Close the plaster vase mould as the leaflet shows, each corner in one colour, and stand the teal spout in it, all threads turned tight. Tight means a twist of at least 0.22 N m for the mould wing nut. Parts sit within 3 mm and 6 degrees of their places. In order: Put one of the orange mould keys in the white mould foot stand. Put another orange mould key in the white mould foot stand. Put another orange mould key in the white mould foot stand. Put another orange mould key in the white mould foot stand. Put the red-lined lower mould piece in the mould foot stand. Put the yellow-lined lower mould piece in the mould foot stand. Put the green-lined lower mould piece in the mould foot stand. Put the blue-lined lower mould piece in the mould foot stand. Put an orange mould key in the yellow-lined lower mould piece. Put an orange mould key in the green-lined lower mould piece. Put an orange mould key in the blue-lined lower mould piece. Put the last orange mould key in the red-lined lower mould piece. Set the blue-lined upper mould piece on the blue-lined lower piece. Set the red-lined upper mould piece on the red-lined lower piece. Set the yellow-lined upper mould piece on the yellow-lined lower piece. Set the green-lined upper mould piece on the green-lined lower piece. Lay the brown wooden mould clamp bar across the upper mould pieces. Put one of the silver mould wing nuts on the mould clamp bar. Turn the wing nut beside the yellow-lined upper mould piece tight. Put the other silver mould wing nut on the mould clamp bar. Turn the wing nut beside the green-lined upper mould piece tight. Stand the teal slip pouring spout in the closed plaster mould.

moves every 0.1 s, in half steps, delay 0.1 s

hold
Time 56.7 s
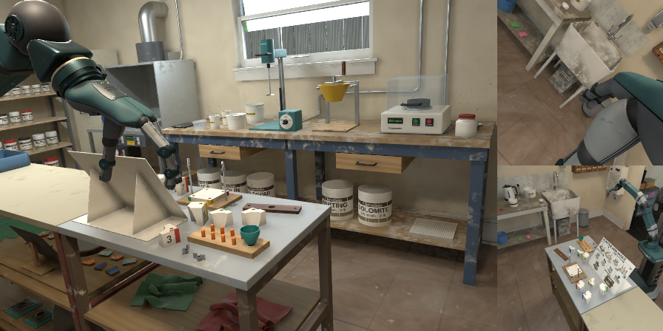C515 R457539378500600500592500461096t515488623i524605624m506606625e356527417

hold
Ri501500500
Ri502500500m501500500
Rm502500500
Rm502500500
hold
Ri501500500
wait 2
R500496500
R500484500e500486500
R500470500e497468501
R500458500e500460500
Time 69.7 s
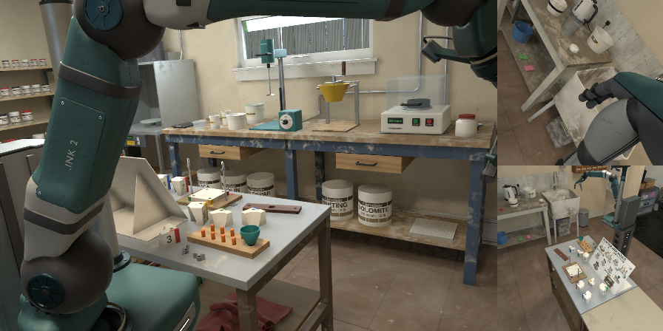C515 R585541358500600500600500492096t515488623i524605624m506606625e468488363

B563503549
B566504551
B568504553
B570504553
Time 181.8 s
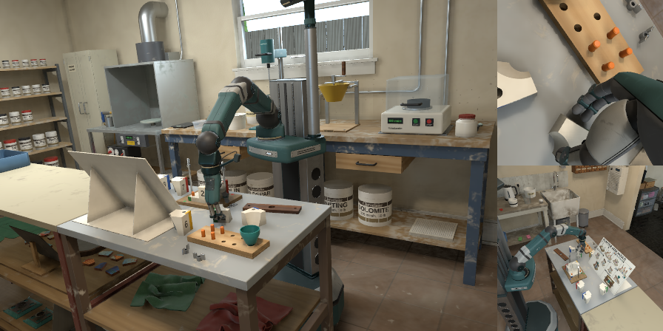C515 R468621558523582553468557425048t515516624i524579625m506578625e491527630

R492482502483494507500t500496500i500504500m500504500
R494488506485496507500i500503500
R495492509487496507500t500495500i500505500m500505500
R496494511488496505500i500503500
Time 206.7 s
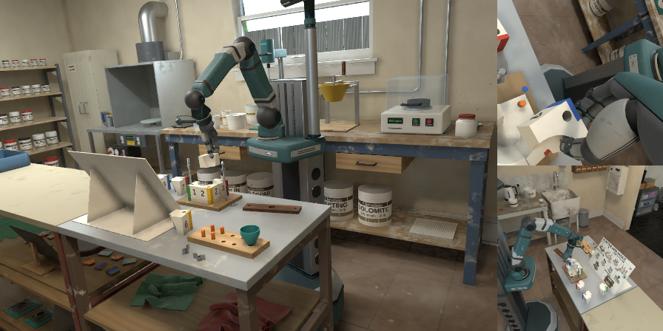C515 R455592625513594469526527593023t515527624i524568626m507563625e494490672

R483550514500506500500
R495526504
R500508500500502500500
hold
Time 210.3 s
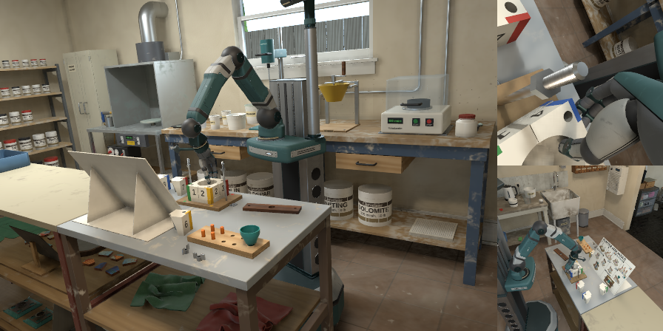C515 R451617627513594470530525592026t516525625i524569626m507563626e483498663

Rt500495500i500506500m500510500
Rt500497500i500502500m500507500
hold
R500498500t500501500i500498500
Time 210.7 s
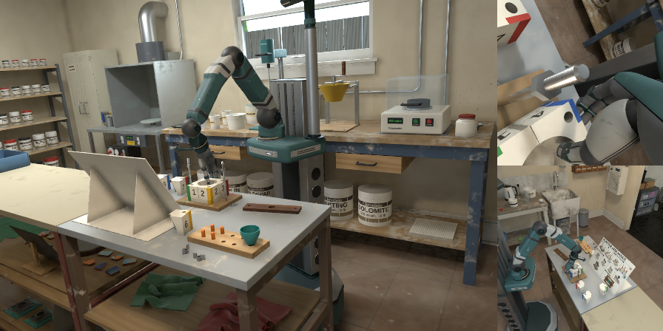C515 R451617627513594470530525592037t516521625i524574626m507572626e483498663

R500478500
R500460500
R501462498498498499500
R500474491496492500500
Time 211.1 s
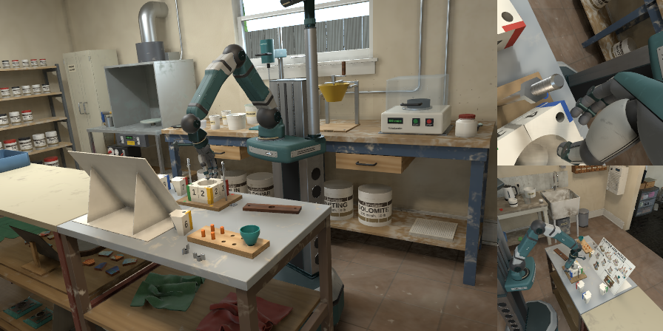C515 R451611627513594469530526592036t516522625i524572626m507572626e484496665

R501478473488478500500
R502478455481464501500t499501500i500499500m499499500
R505482437473448503500
R505486425468438505500t500502500i500498500
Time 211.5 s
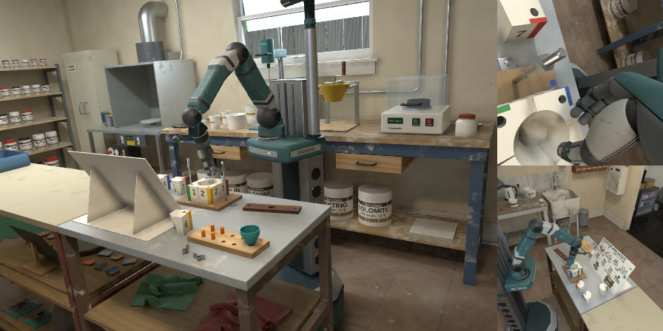C515 R452606619520591463511536593035t515522625i524572626m506572626e488494666

R503490420469434506500t500501500m500499500
R501494419470434509500t500501500i500498500
R501500419471434511500t500501500m500498500
R502502417473432512500t500502500i500498500m500499500
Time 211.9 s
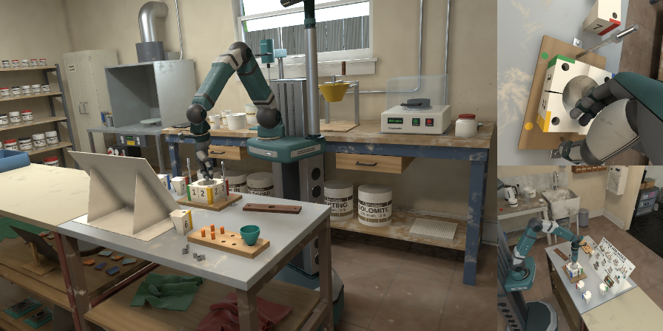C515 R453604601536583457465555576032t515523625i524570626m506571625e490494664

R503504415473432515500m500498500
R504504413474434518500i500498500m500499500
R506506414476434519500t500501500m500498500
R507506413477434522500t500502500i500498500m500499500
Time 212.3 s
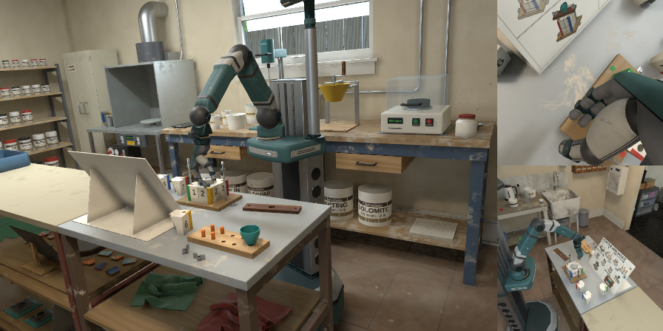C515 R455605583548580463429560537028t515525625i524568626m506569625e491497658

R508508411478434524500i500499500m500498500
R510510412479434525500i500499500m500499500
R510510410480436528500t500502500m500498500
R510514410481438531500i500498500m500499500
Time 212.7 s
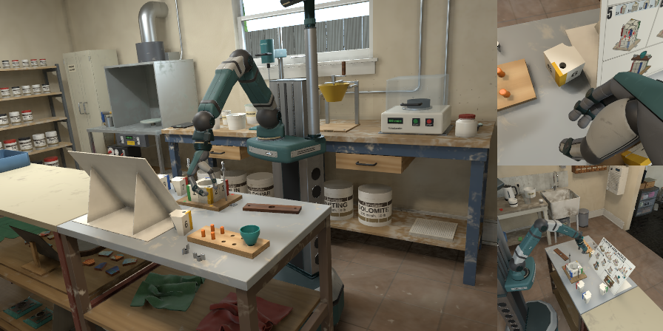C515 R457607564549584477413547488025t515526625i524566626m506567625e491502651

R512518411482438533500t500502500m500498500
R512522411483438536500m500499500
R514528412483440539500t500502500m500498500
R514534416483444539500
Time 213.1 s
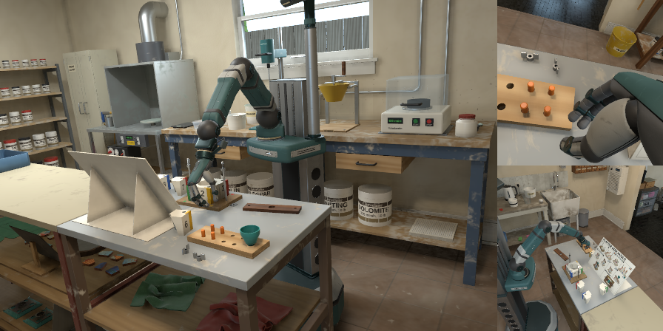C515 R458610547537592485419525447022t516528625i524565626m506565625e491510642

R511536433487458532500
R509536455490472522500
R504522477493486512500
R501508494
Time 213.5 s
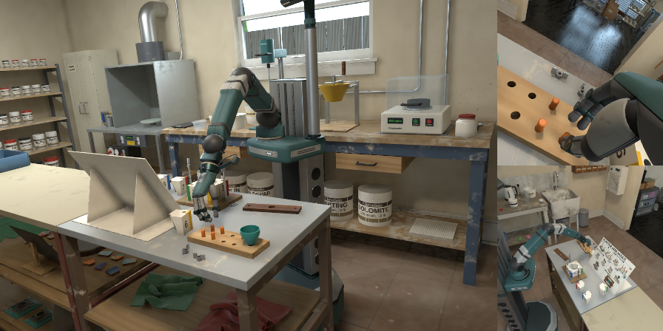C515 R460619532519597487438501421019t516530625i524564626m506564625e492519634

hold
R500500500500500500500
hold
hold
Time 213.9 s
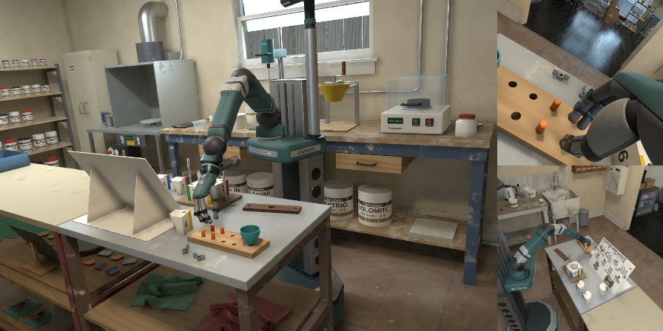C515 R460619532518597486439500421019t516530625i524564626m506564625e492520633

hold
hold
R499502502
R497502501
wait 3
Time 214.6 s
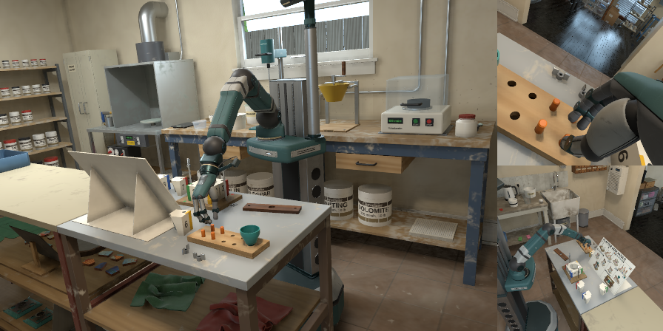C515 R460619532518597486439500421019t516530625i524564626m506564625e492521633

R502512501
R501524503
R501528503
R501524503
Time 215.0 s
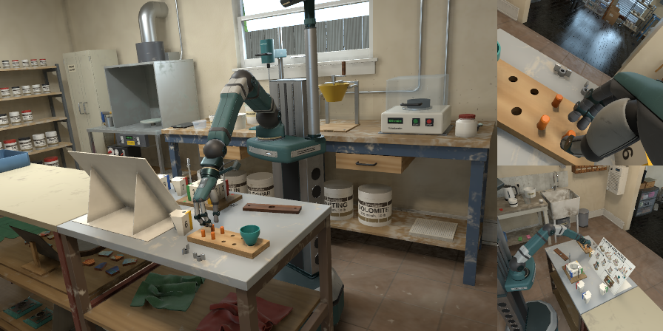C515 R460622532518597486439500421019t516530625i524564626m506564625e491522632

hold
R500504500
hold
Rt499506500i500493500m500495500
hold
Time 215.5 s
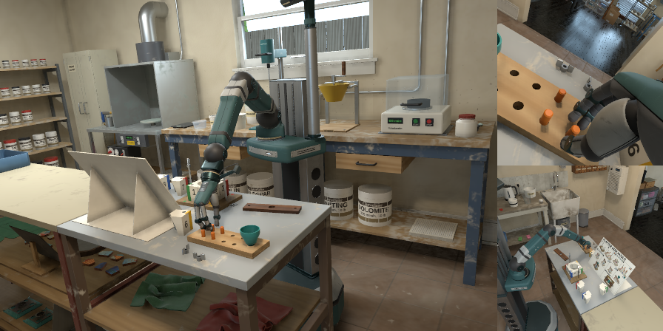C515 R460625532518597486439500421019t516530625i524564626m506564625e491523632

Rt500506500i500493500m500495500
Rt500506500i500493500m500495500
Rt500506500i500493500m500495500
Rt500502499i500497499m500499499
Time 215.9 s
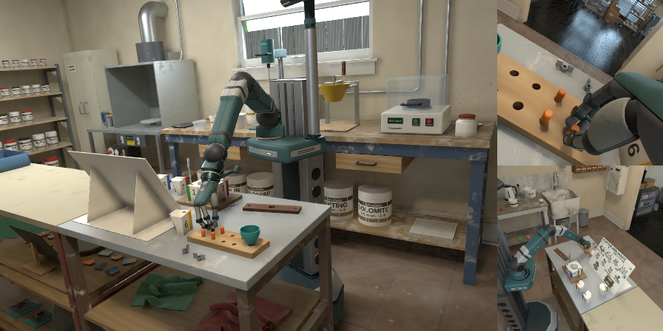C515 R460625532518597486439500421005t515536625i524556627m506558626e491523632

Rt501506497i499497498m500498498
Rt501509496i499497497m500496497
Rt501508498i500501499m500497499
Rt501506498
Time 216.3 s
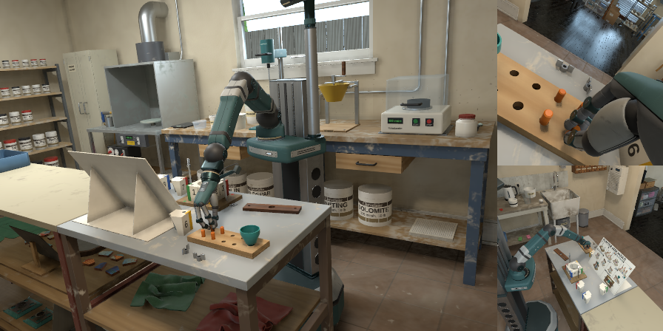C515 R460625532518597486439500421002t515538624i523551626m506558625e491523632

hold
Rm500496498
hold
R500490500
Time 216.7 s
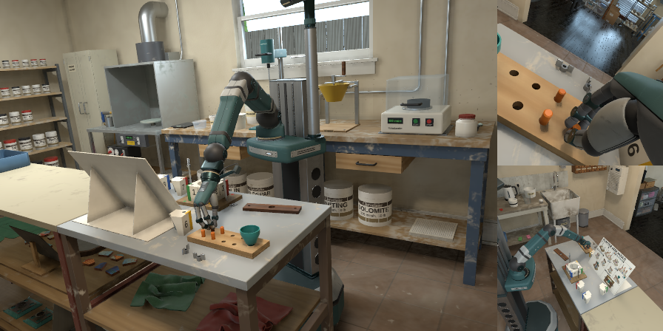C515 R460625532518597486439500421002t516539624i524554626m506558625e491523632

R500474500i499498499
R500464504
R499468515
R496472537500502500500
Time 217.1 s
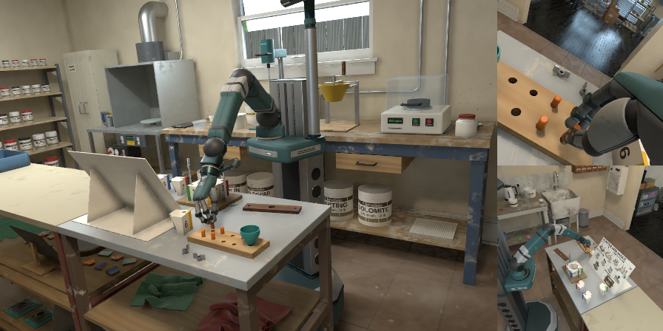C515 R460619533518597486439500421002t516538624i524554625m506558625e492521633

R492472564500506500500
R491470587500508500500
R490470597500508500500t500505499m500495498
R487474602503510499500t500506498
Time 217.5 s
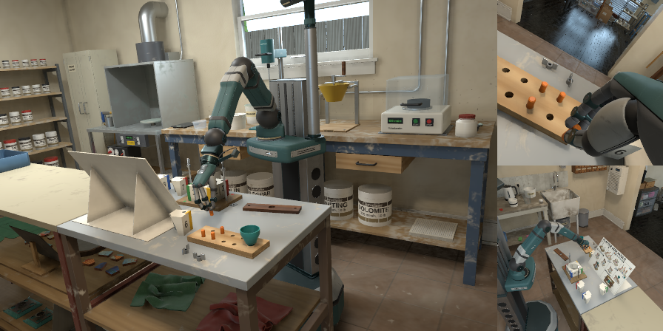C515 R458613548517597484435499424002t516538624i524554625m506558625e492510642

R488476605503510499500
R487476602503510499500
R487476602503512499500
R486478604501512498500
